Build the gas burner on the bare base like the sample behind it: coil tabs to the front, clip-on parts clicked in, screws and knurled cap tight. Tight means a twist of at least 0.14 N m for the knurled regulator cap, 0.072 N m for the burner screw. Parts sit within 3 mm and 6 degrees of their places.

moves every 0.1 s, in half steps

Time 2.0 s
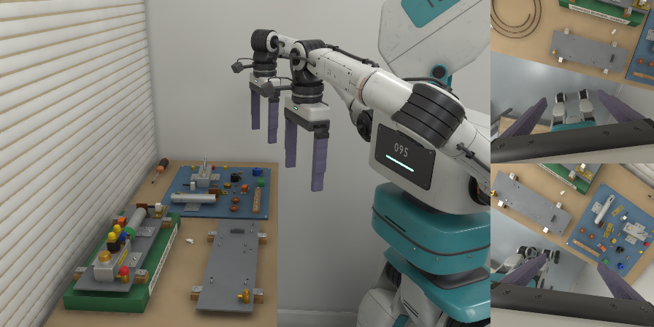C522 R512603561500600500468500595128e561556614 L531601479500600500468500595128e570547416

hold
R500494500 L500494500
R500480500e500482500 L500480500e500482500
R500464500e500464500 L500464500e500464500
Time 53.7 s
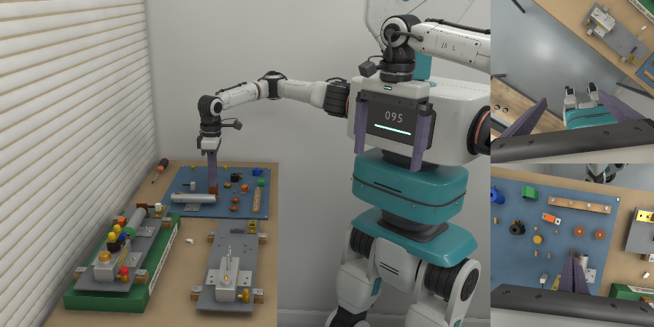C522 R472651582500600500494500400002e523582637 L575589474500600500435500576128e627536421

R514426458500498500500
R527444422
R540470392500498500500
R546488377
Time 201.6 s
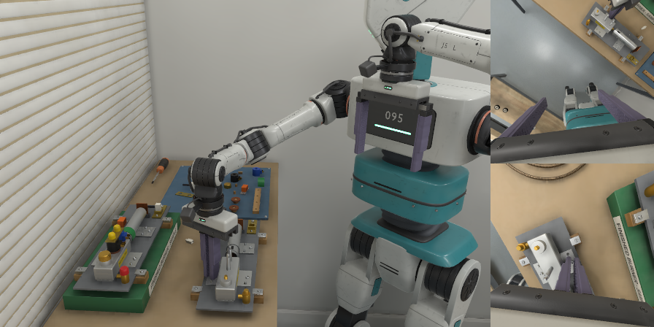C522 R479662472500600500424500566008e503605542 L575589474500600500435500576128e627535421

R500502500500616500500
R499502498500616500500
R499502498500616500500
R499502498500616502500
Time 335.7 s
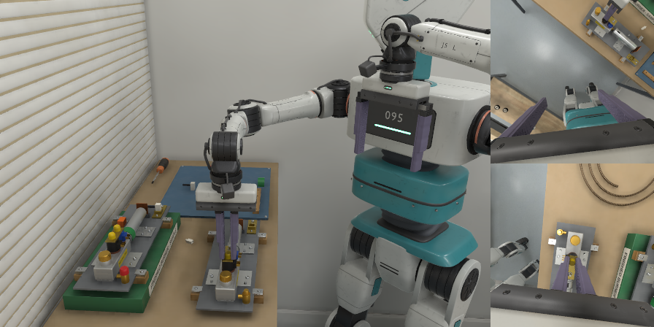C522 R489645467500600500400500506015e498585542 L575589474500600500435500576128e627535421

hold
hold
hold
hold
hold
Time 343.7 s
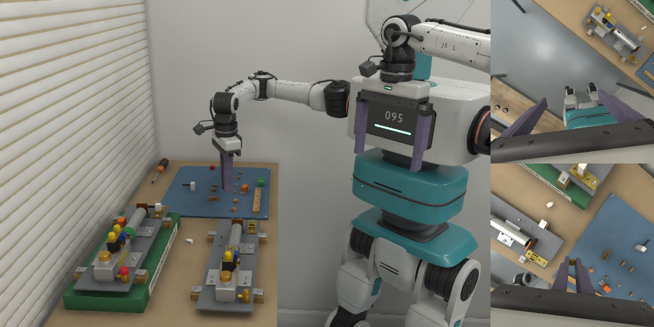C522 R484644552500600500457500590015e508581623 L575589474500600500435500576128e627535421

R507480366500438500500e428512390
R507480366500440500500e438506382
R509482367498442500500e450508373
R509482367498442501500e463502372
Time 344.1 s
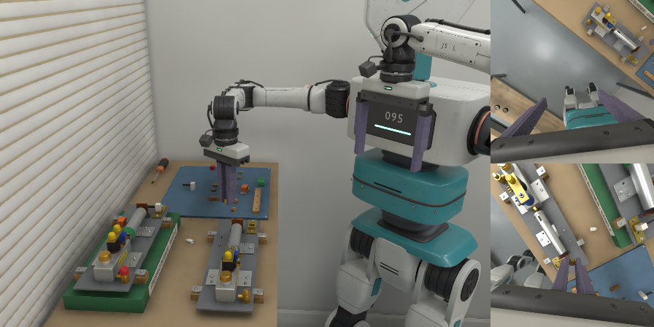C522 R486639523501600501422500562015e494583596 L575589474500600500435500576128e627535421

R509484367498444501500
R510486365498448501500
R509490367498452501500
R508496383498458501500
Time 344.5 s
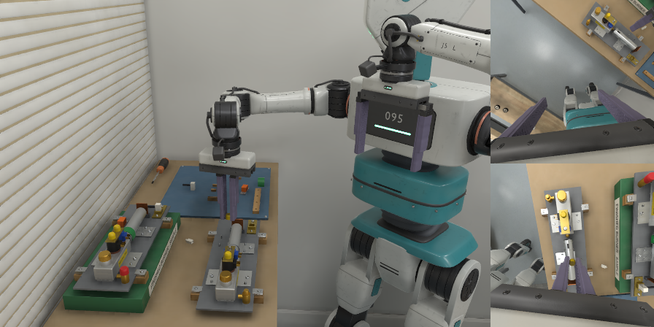C522 R489636494501600501404500527015e491582567 L575589474500600500435500576128e627536421

R505502402498466501500
R505510429498476501500
R503518451500484502500
R500522475
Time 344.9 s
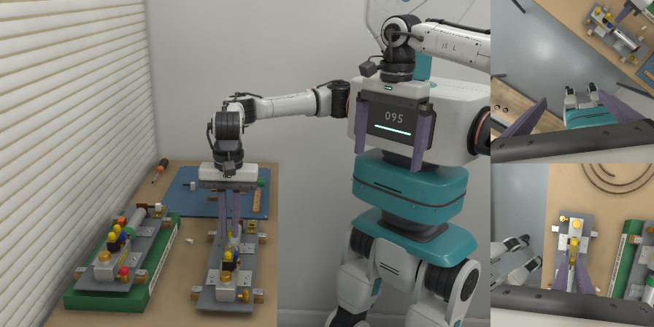C522 R490638477500600501400500507015e494582551 L575589474500600500435500576128e627536421

R498520493
R498514500498500500500
R500506502
R500502500
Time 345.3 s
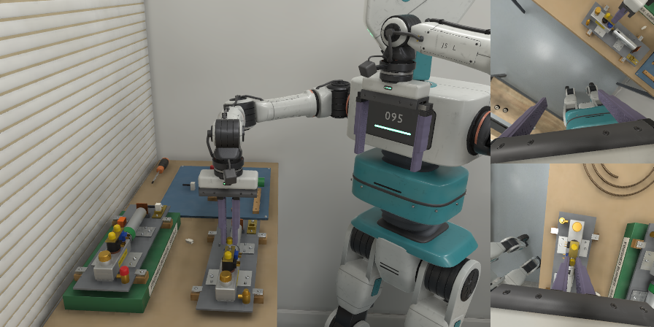C522 R490641476500600500400500506015e495584550 L575589474500600500435500576128e627536421

hold
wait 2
R500504500
R500508500
R500510500
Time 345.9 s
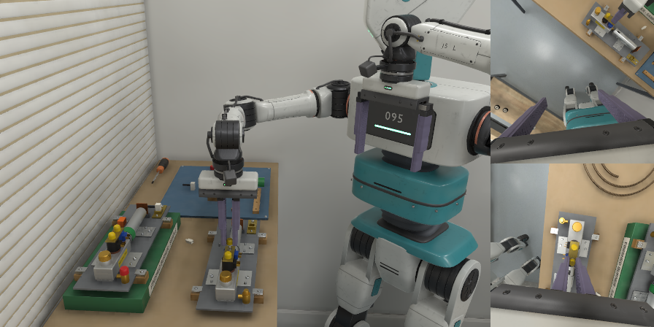C522 R490642476500600500400500506015e495584550 L575589474500600500435500576128e627536421

R500510500
R500510500
R500510500
R500510500
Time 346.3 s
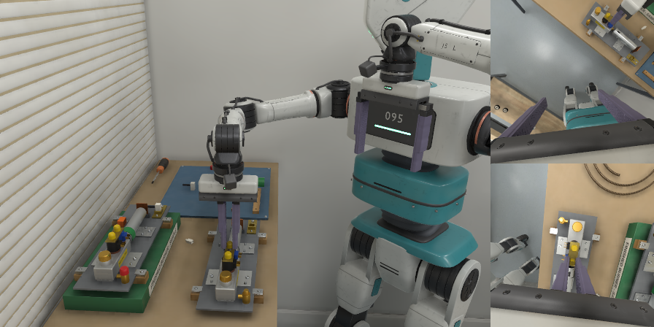C522 R490644476500600500400500506015e495585551 L575589474500600500435500576128e627536421

R500508502
hold
R500502500
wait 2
R500508500
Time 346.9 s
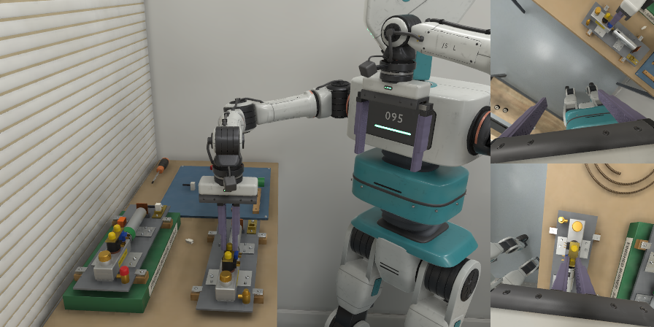C522 R490645476500600500400500506015e495586551 L575589474500600500435500576128e627536421

R500514500e500498502
R500520500
R500524500
R500530500
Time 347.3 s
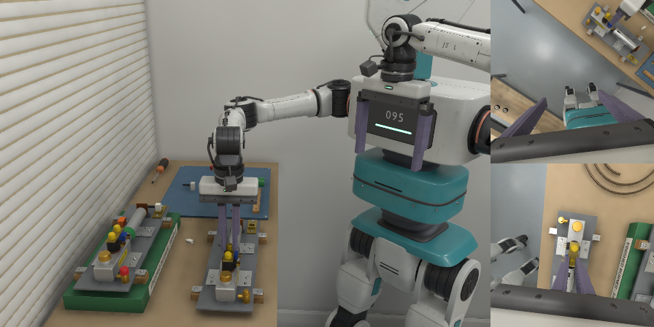C522 R490645476499600499400499506015e495585551 L576589474500600500435500576128e627535421

R500532500
R500532500
hold
R500522500
R500512500
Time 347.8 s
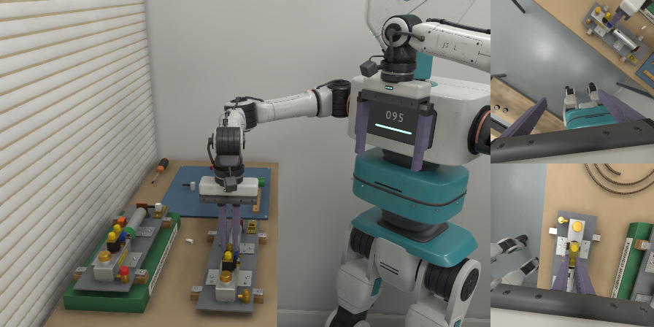C522 R490646476499600500400499506015e495585551 L575589474500600500435500576128e627535421

R500504500
R500498500
R500496500
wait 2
R500496500500500500516
hold
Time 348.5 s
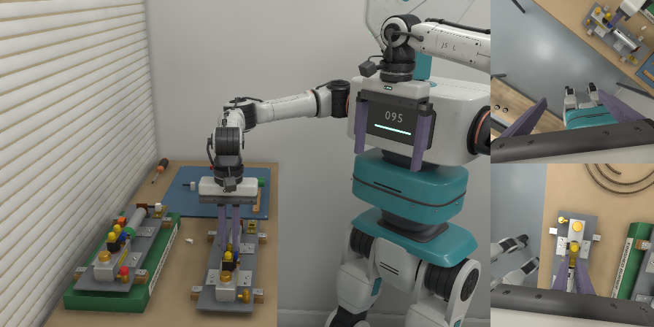C522 R490646476500600500400500506015e495585551 L575589474500600500435500576128e627535421

hold
hold
hold
hold
hold
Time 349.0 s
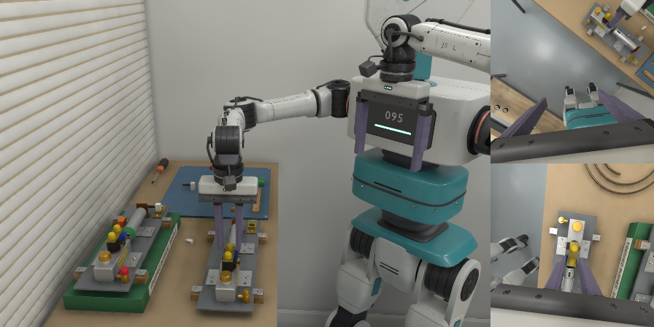C522 R490645476500600500400500506031e495585551 L575589474500600500435500576128e627535421

hold
R499482506500502500500
R498466518500506500500
R494466550500516500500
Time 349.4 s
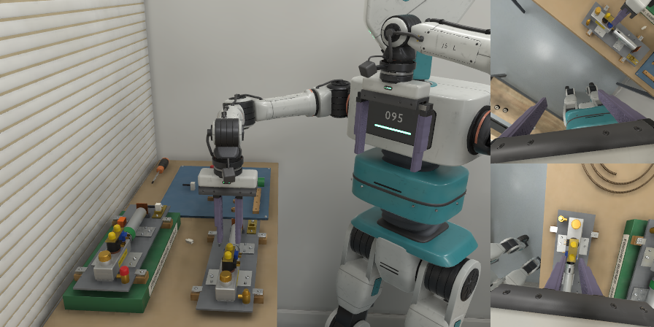C522 R489640479500600500400500509031e494583552 L575589474500600500435500576128e627535421

R488480584500528500500
R484490609500536500500
R483498621500542498500e492502619
R482504625500546498500e502500622
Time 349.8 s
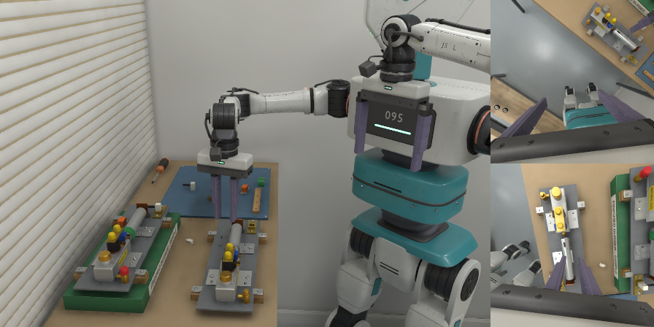C522 R486638503499600499407500537031e491583574 L575589474500600500435500576128e627535421

R482506625500548498500e512500620
R484508628502550499500e523494621
R484510628502552499500
R482510625500552498500
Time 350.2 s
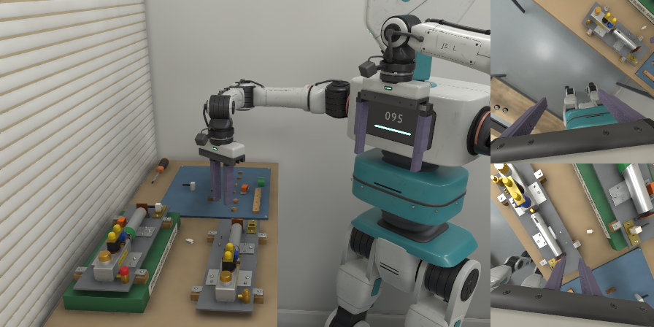C522 R482640530500600499428500569031e496582601 L575589474500600500435500576128e627536421

R482510625500554498500
R482512625502554499500
R483512623502556500500
R482510625502556500500
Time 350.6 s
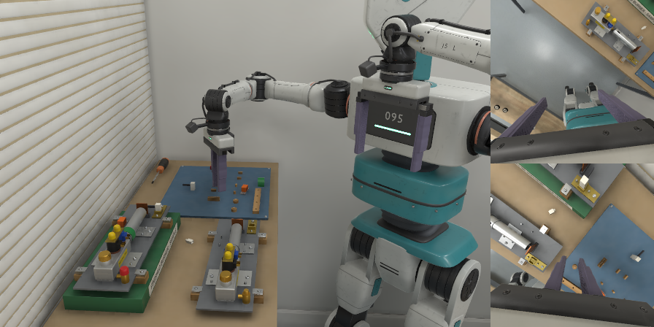C522 R478643557499600500462500593031e509580623 L575589474500600500435500576128e627536421

R482510625500556498500
R482512625500556498500
R482512625502556500500
R482512625502556500500
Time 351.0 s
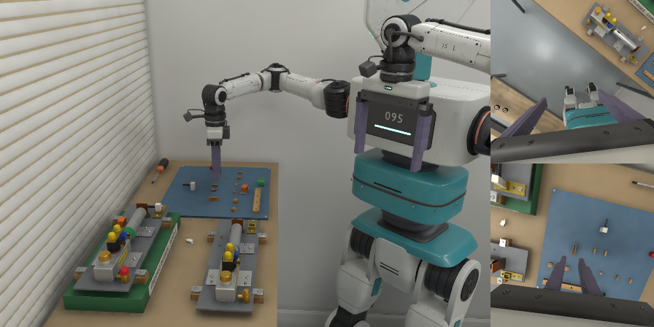C522 R474645585500600500504500600031e525575638 L575589474500600500435500576128e627536421

R483512623500554500500
R483512623500552500500e555492530
R482512625502552500500
R482514625502550500500
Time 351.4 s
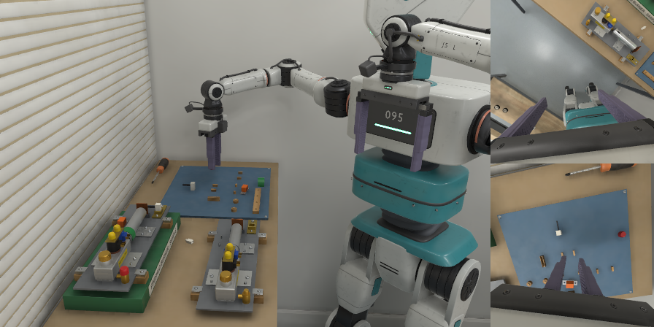C522 R470648612500600499543500590031e537572644 L575589474500600500435500576128e627535421

R483516623502548500500
R481518623502546500500
R483520621502544500500
R485522607502536500500
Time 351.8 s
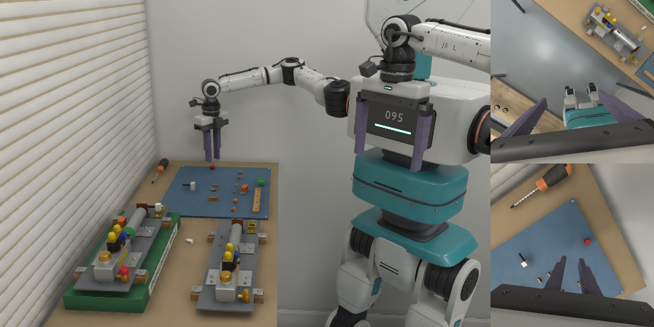C522 R467652639500600500571500571031e540571646 L575589474500600500435500576128e627535421

R487524587502530500500
R489526561502522500500
R495526540502514500500e492516498
R497524520e494512499
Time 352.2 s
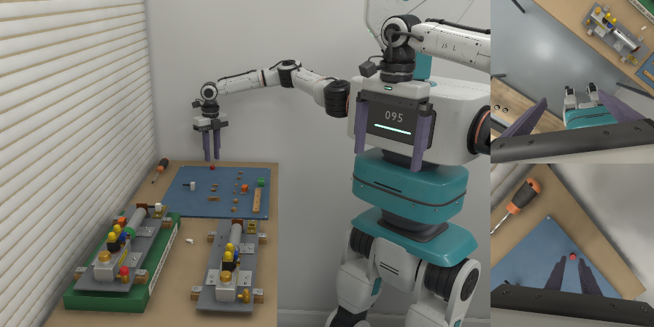C522 R465657651500600500580500560031e538573645 L575589474500600500435500576128e627535421

R499520504
R500512500500500500500
R499506498
hold
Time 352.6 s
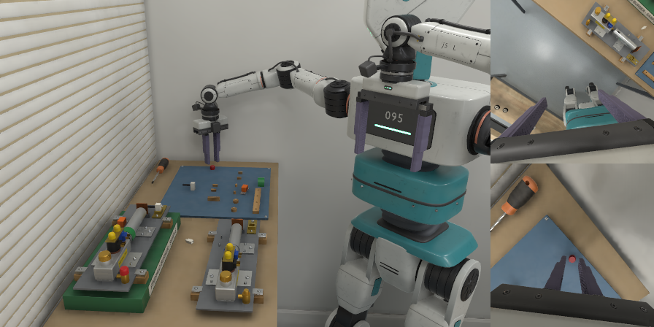C522 R465660651500600500580500560031e537574645 L575589474500600500435500576128e627535421

hold
hold
R500512500
R502524500
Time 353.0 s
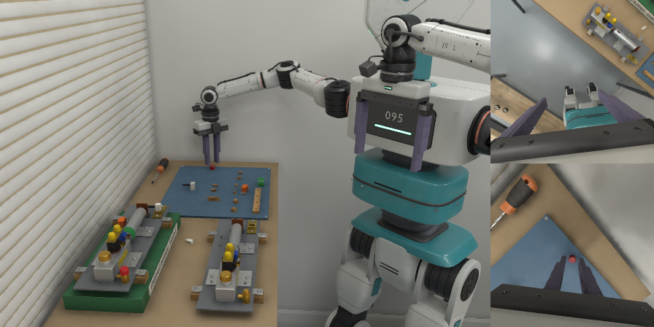C522 R465662651500600500580500560031e537574645 L575589474500600500435500576128e627535421

R500526500
R500522500
R500516500
R500510500
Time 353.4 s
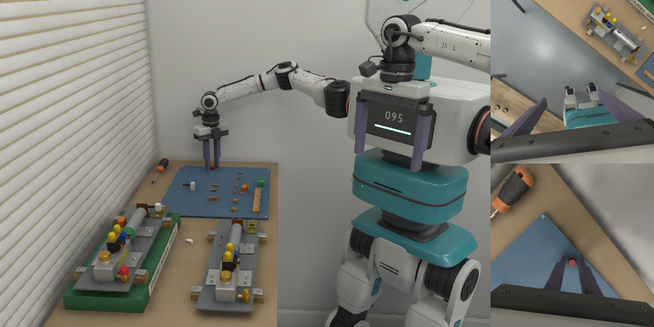C522 R465666651500600500580500560031e536574644 L575589474500600500435500576128e627535421

hold
R498502500
hold
hold
R500500500500500502469
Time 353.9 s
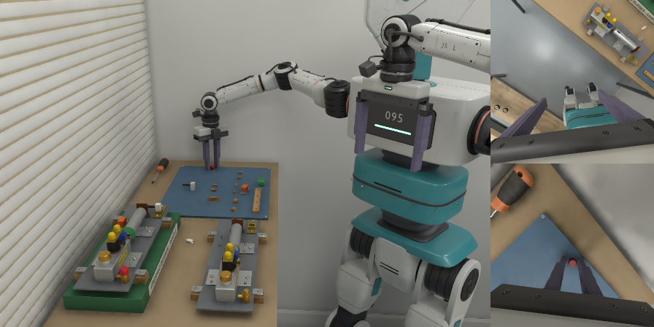C522 R465666651500600500580500560031e535575644 L575589474500600500435500576128e627535421

hold
hold
hold
hold
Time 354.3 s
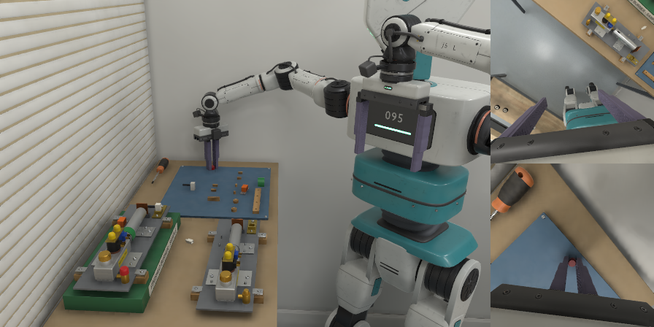C522 R465666651499600500580501560019e536574644 L575589474500600500435500576128e627535421

hold
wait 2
R503484486500498500500
R506468468500496500500
R511464439500494498500
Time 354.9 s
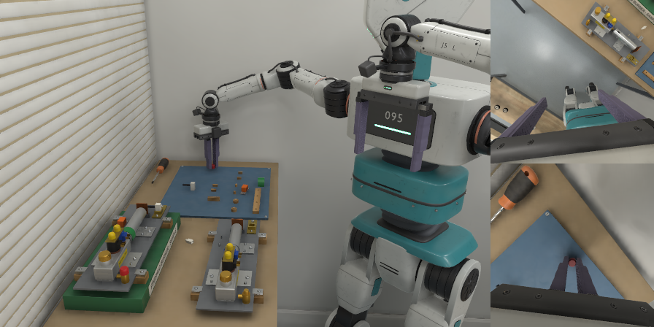C522 R465663648499600500579501561019e538573645 L575589474500600500435500576128e627535421

R517468412500492498500
R520472390500488500500
R521472378500486500500e500498500
R522474372498486500500e487504495
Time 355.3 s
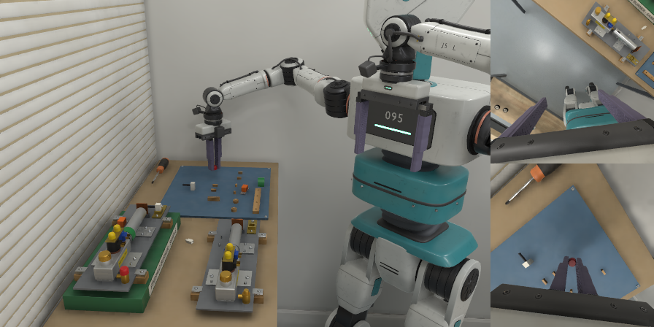C522 R469656625499600501574500567019e540571646 L575589474500600500435500576128e627535421

R521478371498484500500e476506490
R522482372499484498500e464512485
R523480370499484498500
R523480370498484500500
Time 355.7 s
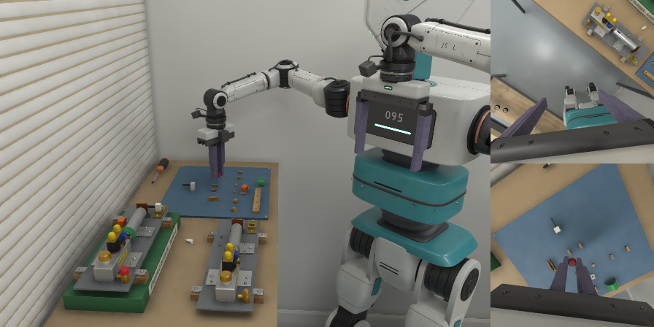C522 R474652597500600501566500575019e533573643 L575589474500600500435500576128e627535421

R522482372498482500500
R522484372498482500500
R523484370498482500500
R521484369500482500500
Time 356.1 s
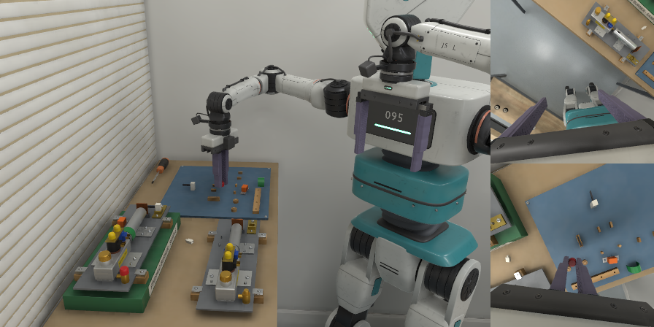C522 R479648569499600500555500584019e518577633 L575589474500600500435500576128e627535421

R521482369500482500500
R521482371498482500500
R522484372498482500500
R522484372500482500500e437510392
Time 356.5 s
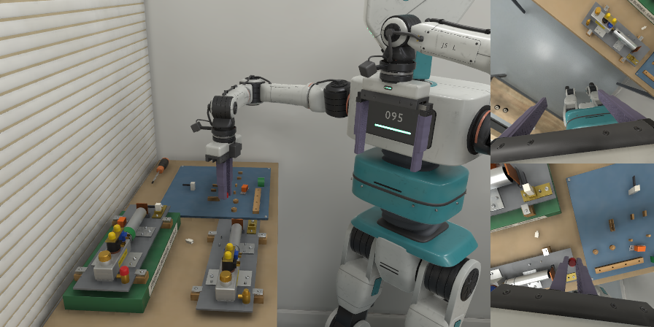C522 R484644541500600500543500590019e502582613 L575589474500600500435500576128e627535421

R523482370500482500500e445500384
R521482369498482500500e457500379
R522484372498482500500
R521484369498482501500
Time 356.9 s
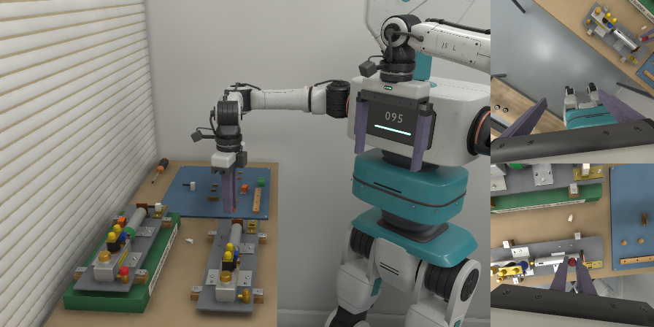C522 R489640513500600501531499595019e492583587 L575589474500600500435500576128e627536421

R523484370498482501500
R523486370498484500500
R521486369498484500500
R521488369498484501500
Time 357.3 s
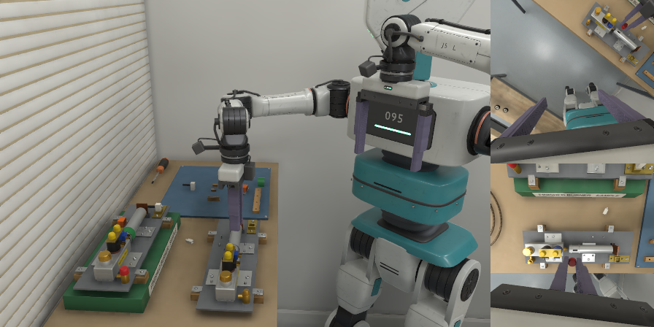C522 R494637484501600501518499598019e493582558 L575589474500600500435500576128e627536421

R521492369498486501500e539480373
R521498369498486501500
R520508375498488501500
R515538413498492501500
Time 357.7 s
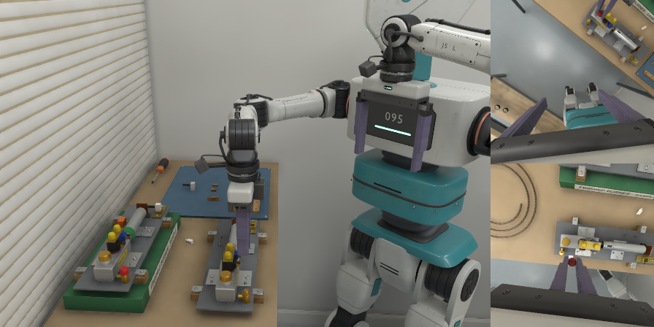C522 R499637456501600501508499600019e504579530 L575589474500600500435500576128e627536421

R504564456497496503500
R497566485
R497554497
R500536500
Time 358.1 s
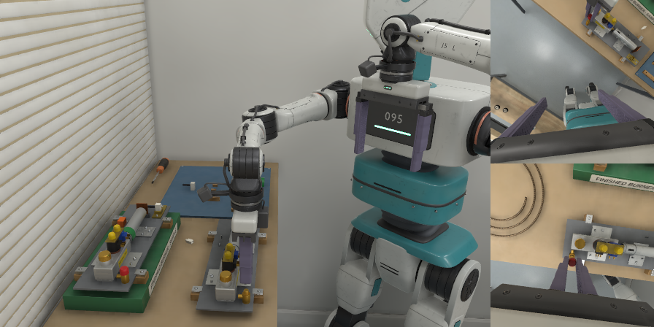C522 R500649451500600500507500600019e508585525 L575589474500600500435500576128e627536421

R500524500
R500514500
R500508500
hold
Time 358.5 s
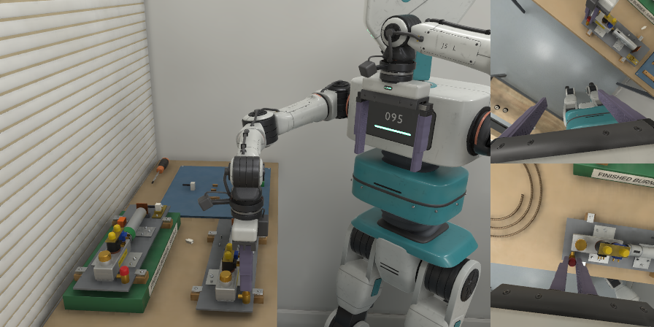C522 R500653451500600500507500600019e508587525 L575589474500600500435500576128e627536421

hold
hold
R498504500
R500508500
R500510500
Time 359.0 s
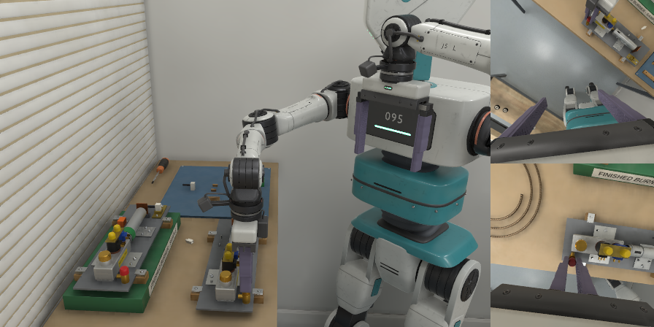C522 R500654450500600500507500600019e508587525 L575589474500600500435500576128e627536421

R500508500
R500510500
R500510500
R500512500
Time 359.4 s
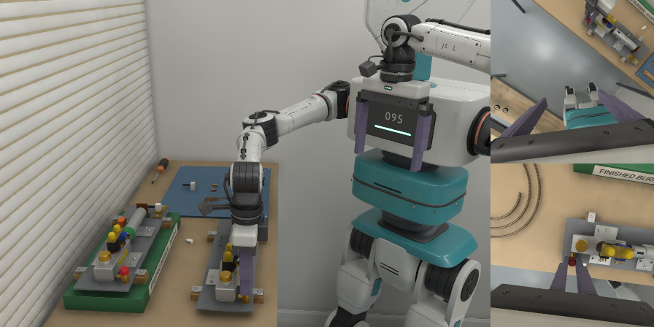C522 R500656451500600500507500600019e509588525 L575589474500600500435500576128e627536421

R500510500
R500506500
R500502500
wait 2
R500508500
